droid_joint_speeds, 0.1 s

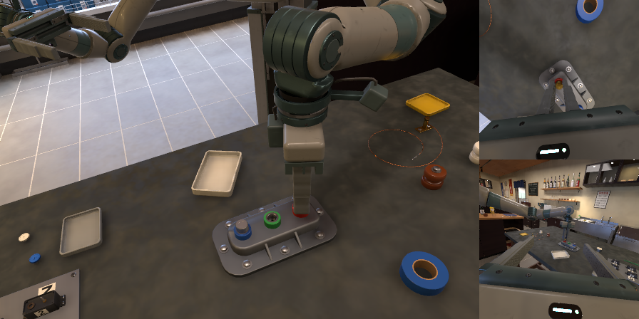R joints 40 26 -9 90 -68 83 -52, 648 -135 245, 4 100 -7, 100 -4 -3, 128. L joints 67 35 -48 64 -121 105 130, 744 387 58, 0 0 -100, 93 38 0, 19. Torso joints 703. Camera 1088 509 465, -63 -42 -65, -47 88 -11

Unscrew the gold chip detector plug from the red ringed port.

[0.00, 0.00, 0.00, 0.00, 0.00, 0.00, 0.00, 0.00, -0.03, -0.04, 0.11, -0.02, -0.09, 0.06, 0.92, 1.00, 0.000]
